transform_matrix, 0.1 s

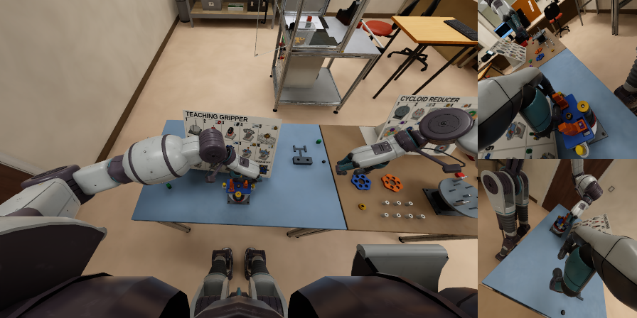R 343 -400 218, -1 0 -100, 0 100 0, 13, tips 24 35 133, 26 82 135, 9 54 93. L 353 -31 116, -1 0 -100, 4 100 0, 3, tips 24 -40 133, 27 -72 135, 9 -55 82. Base. Head 0 60. Camera 98 0 748, 50 0 -87, 0 -100 0
right matrix: -1.000 0.001 -0.013 0.343 0.001 1.000 0.003 -0.400 0.013 0.003 -1.000 0.218; gripper: 0.013; thumb: 0.024 0.035 0.133; index: 0.026 0.082 0.135; middle: 0.009 0.054 0.093
left matrix: -0.999 0.042 -0.009 0.353 0.042 0.999 0.001 -0.031 0.009 0.001 -1.000 0.116; gripper: 0.003; thumb: 0.024 -0.040 0.133; index: 0.027 -0.072 0.135; middle: 0.009 -0.055 0.082
base: 0.000 0.000 0.000
head: -0.001 1.051

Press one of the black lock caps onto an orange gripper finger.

right thumb: 0.024 0.034 0.133; index: 0.026 0.083 0.135; middle: 0.008 0.054 0.093
left matrix: -0.999 0.042 -0.008 0.353 0.042 0.999 0.001 -0.032 0.008 0.001 -1.000 0.122; gripper: 0.006; thumb: 0.024 -0.037 0.133; index: 0.027 -0.076 0.135; middle: 0.009 -0.055 0.085
